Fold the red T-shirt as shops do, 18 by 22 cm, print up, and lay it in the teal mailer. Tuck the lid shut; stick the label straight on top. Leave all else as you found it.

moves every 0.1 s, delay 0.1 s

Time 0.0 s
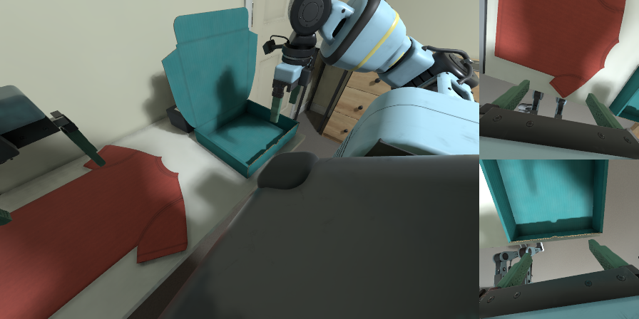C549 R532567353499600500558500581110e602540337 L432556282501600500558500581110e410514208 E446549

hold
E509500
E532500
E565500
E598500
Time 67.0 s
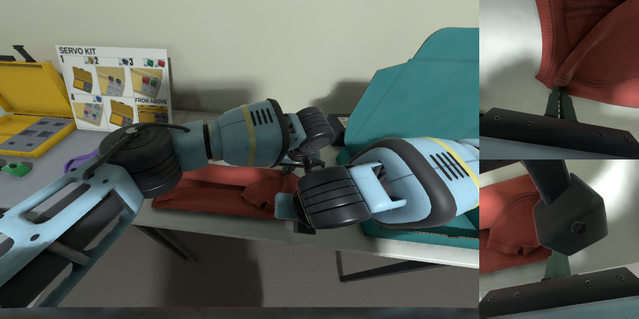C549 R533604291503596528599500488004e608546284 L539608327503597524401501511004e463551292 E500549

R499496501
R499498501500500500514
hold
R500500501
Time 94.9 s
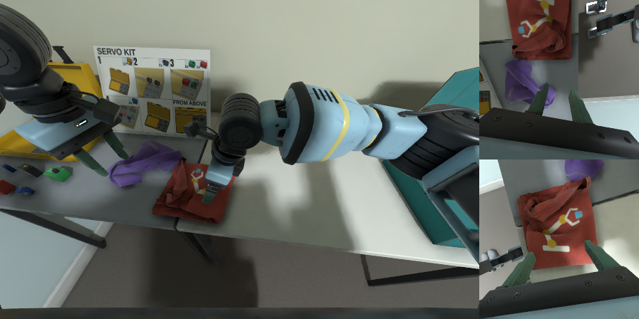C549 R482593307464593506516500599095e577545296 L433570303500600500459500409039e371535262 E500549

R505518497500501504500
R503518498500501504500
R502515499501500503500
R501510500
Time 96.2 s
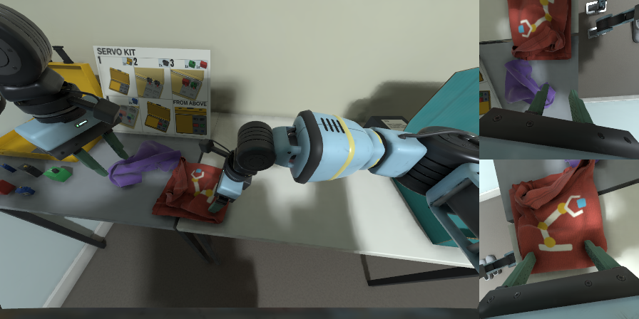C549 R484603306457590507518500598095e584553293 L433570303500600500459500409039e371535262 E500549

hold
R500502500
hold
R500502500
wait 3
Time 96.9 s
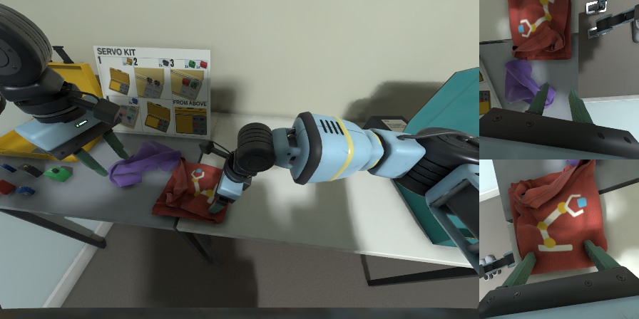C549 R484603306457590508518500598095e584554293 L433570303500600500459500409039e371535262 E500549

R501502500
R503502500
R506501499
R510502500
R514502500
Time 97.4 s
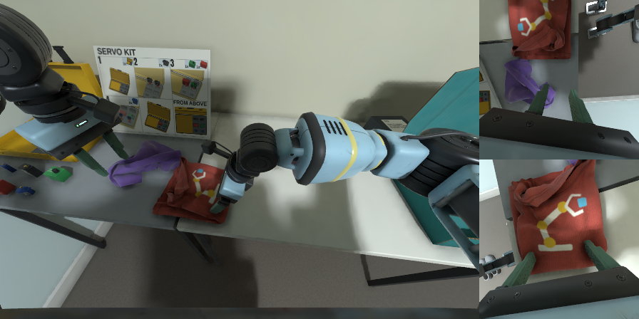C549 R486603306457590508517500598095e585554293 L433570303500600500459500409039e371535262 E500549

R518502500
R521502500500499499500
R522502500
R523502500499499500500
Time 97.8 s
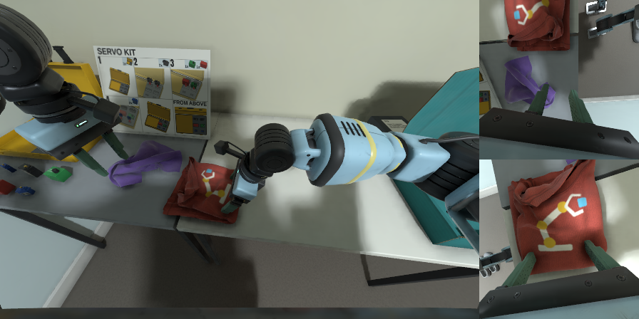C549 R493603306457590508517499599095e592554291 L433570303500600500459500409039e371535262 E500549

R523502500
R523502500
R523502500
R523502500499499499500
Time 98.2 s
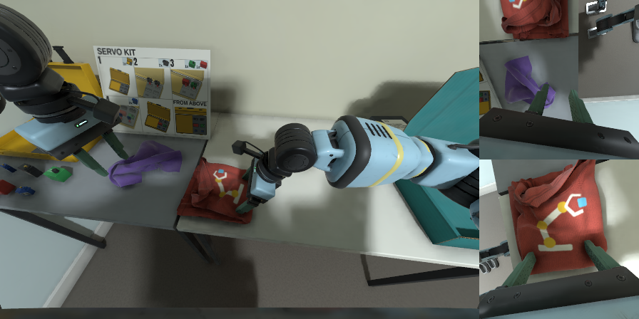C549 R503603306457590507516500599095e601554287 L433570303500600500459500409039e371535262 E500549

R523502500
R523502500
R523501500500499500500
R523502500
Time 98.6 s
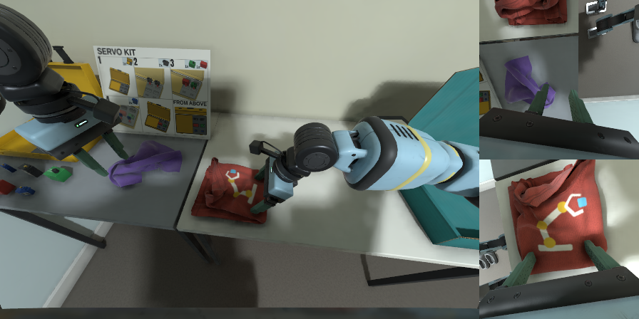C549 R512603306457590506515500599095e609554282 L433570303500600500459500409039e371535262 E500549

R522502500
R522502500499499499500
R523502500
R523502500
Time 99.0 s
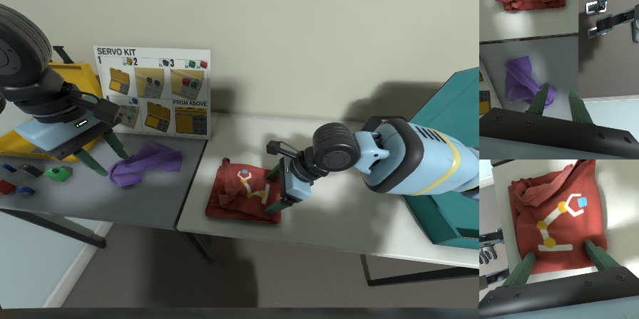C549 R522603306457590506513500599095e617554277 L433570303500600500459500409039e371535262 E500549

R523502500
R520502499499499500500
R516502499
R512502500
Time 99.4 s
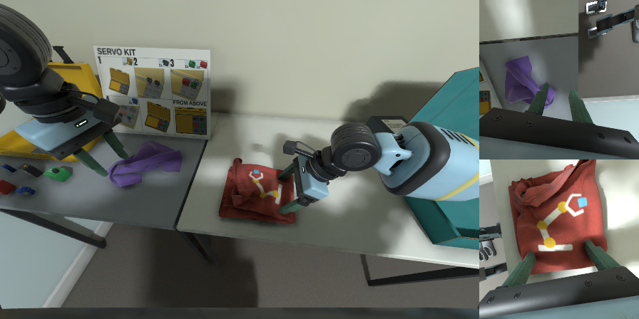C549 R530603306457590505512500599095e623554271 L433570303500600500459500409039e371535262 E500549

R509502500
R505502500
hold
hold
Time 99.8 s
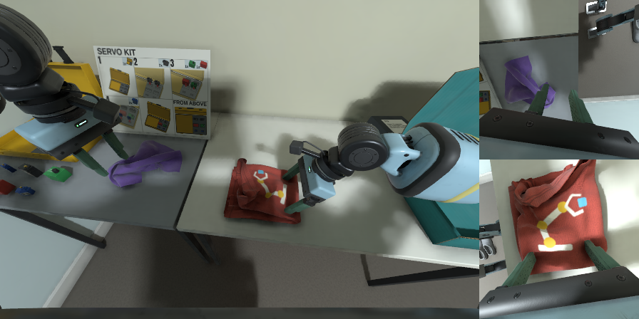C549 R533603306457590505512500599095e625554269 L433570303500600500459500409039e371535262 E500549

hold
hold
R501503500
R501504500
hold
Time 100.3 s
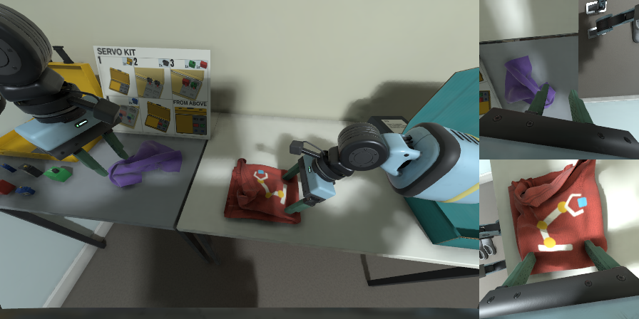C549 R533603306457590505512500599095e625554269 L433570303500600500459500409039e371535262 E500549

hold
R502504500
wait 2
R501504500
L502500501500500500503
L505500501
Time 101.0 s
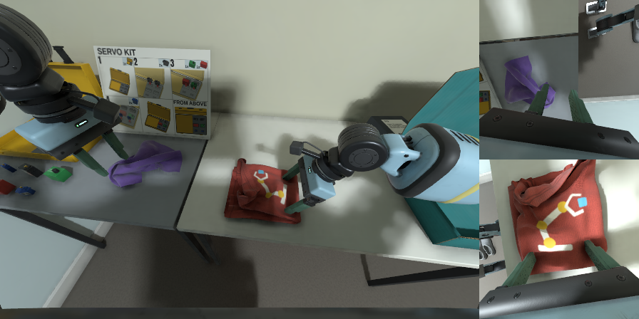C549 R533604307457590505512500599095e625554268 L433570303500600500459500409039e371535262 E500549

L510501503500499500503e506496507
L517502504499498499500e508496510
L525503506499497498506
L533504507499496497500
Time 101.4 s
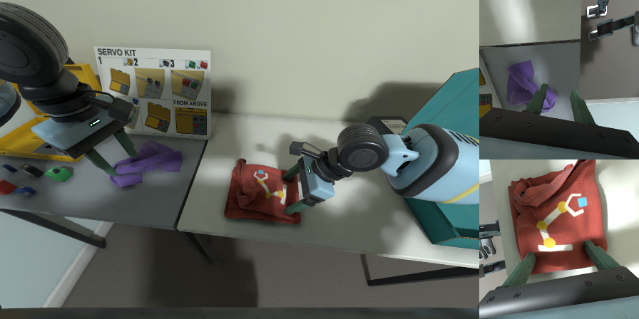C549 R533604307457590505512500599095e625554269 L439571305501600500461500408050e373534265 E500549

L538504508499496497508
L542505509499495497500
L545506509500494496508e528500524
L544507508500495496500e527500521
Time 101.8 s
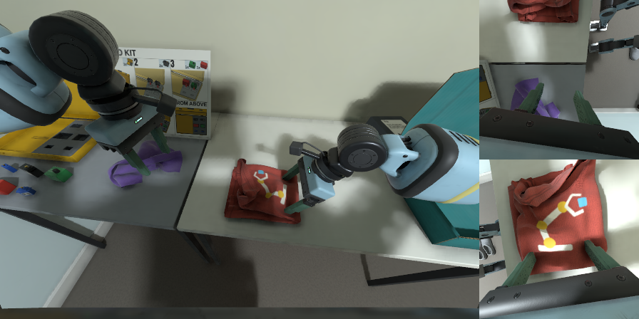C549 R533604307457590505512500599095e625554269 L456573308506600498468500405065e383534275 E500549

L543506507499495496508e529499520
R501505500 L542507506499495496500
L541508506499494496508
L538508505499494496500
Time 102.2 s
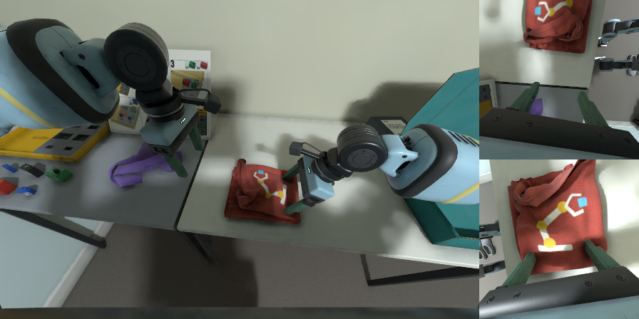C549 R533604307457590506512500599095e625554269 L475576311511599498476500403081e396534284 E500549

L537507504499494496508
L536507503499495496500
L536508502500495496504e523502509
L534508502500496497500
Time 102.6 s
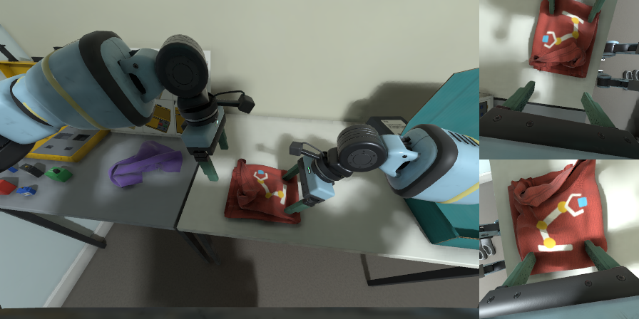C549 R533604307457590506512500599095e625554269 L491579313517599497484500401094e407537290 E500549

L533507501499497497500
L534508499499499497500
L533509498500500497500
L531509498500500497500
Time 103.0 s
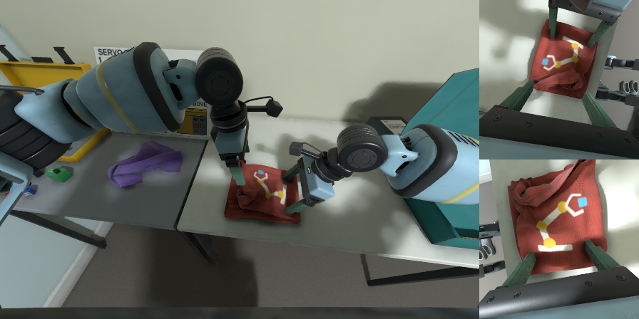C549 R533604307457590506512500599095e625554269 L505583312521598497488499401095e418539294 E500549

L528510498500500497500
L524511498500500497500e517504503
L518512498
L512514499500500498500
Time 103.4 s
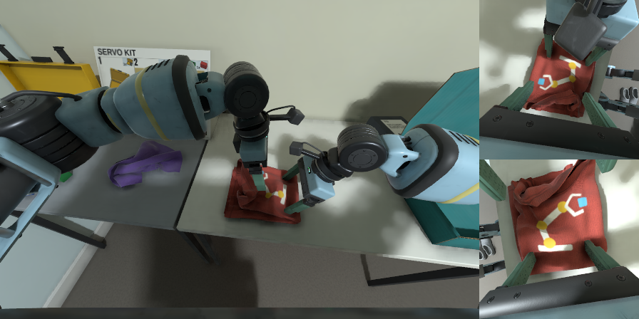C549 R533604307457590506512500599095e625554268 L517587311525597497488500401095e427541295 E500549

L507517500
R501504500 L504518500
L503517500
L502515500
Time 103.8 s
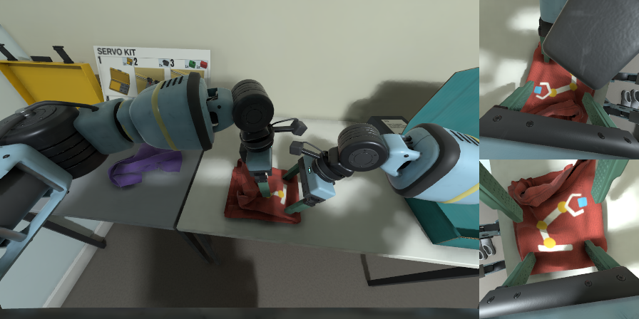C549 R533604307457590506512500599095e625554268 L520594311526596497488500401095e430545296 E500549

L501512500
L500507500
L500504500
L500502501
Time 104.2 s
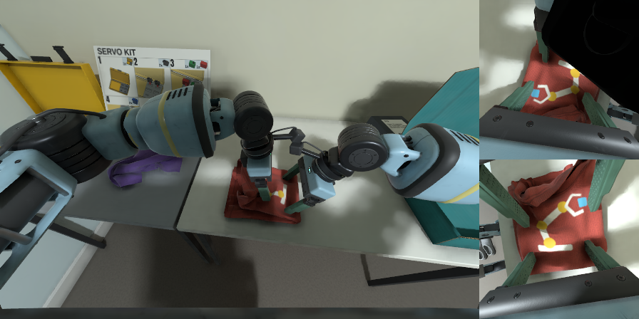C549 R533604307457590505512500599095e625554268 L520598310526596497488500401095e430548295 E500549

hold
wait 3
L500501500
L500502500
L500504501
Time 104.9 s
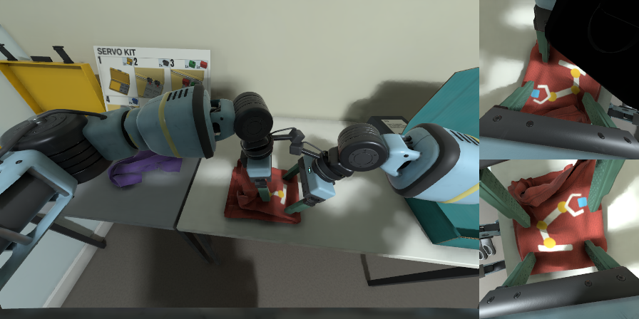C549 R533604307457590505512500599095e625554268 L520598311526596497488500401095e430548295 E500549

L499505501500500501500
L499505501
L499505501
L498505501500499501500
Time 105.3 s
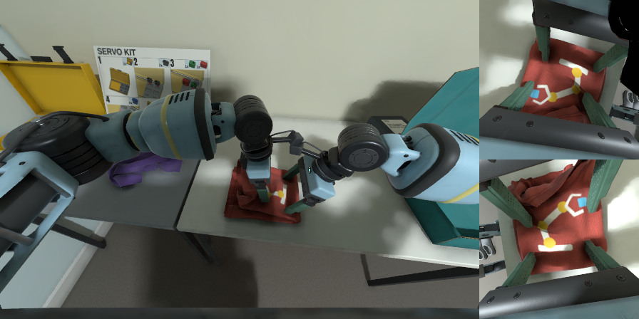C549 R533604307457590505512500599095e625554268 L520600311525597497488500401095e430549295 E500549

L497505501
L496504500500500501500
L494504500500500502500
L494502500501500503500
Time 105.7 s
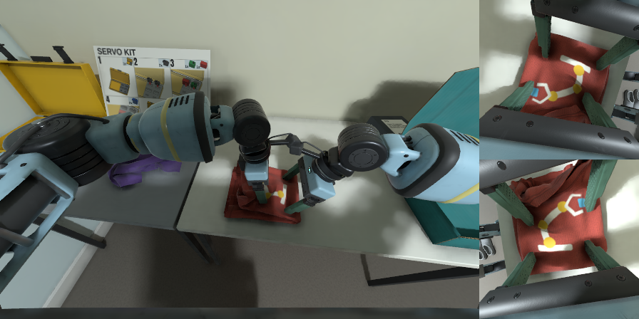C549 R533604307457590505512500599095e625554268 L518602311524597497488500401095e430549295 E500549

L494501501501500503500
L494501500500500502500
L494502500500500502500e498494500
L494501500500500502500e498495500
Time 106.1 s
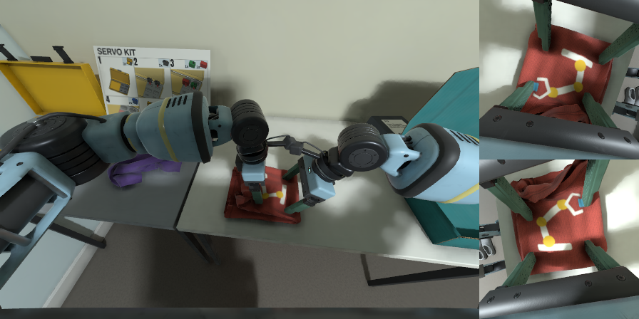C549 R533604307457590505512500599095e625554268 L515603311520598498489500401095e429549295 E500549

L494500500500500502500
L494501500500500502500
L494501501500500502500
L494501501500500502500
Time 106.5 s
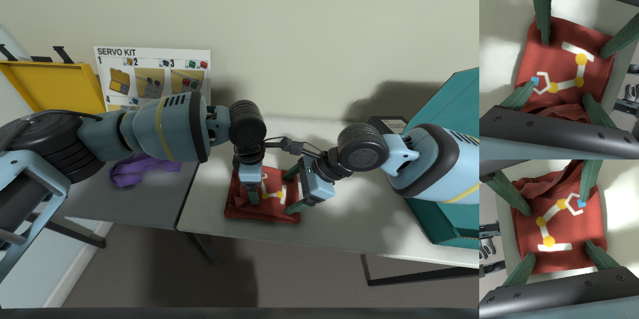C549 R533604307457590505512500599095e625554269 L513603311518598498489500401095e428548295 E500549

L494501500500500502500
L494500500
L494500500500500502500
L494501500
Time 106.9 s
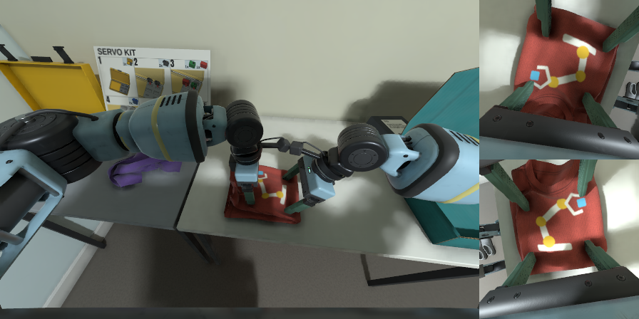C549 R533604307457590505512500599095e625554269 L510603311515599498489500401095e426547295 E500549

L494501500500500502500
L493501500
L494500500501500502500
L494501500
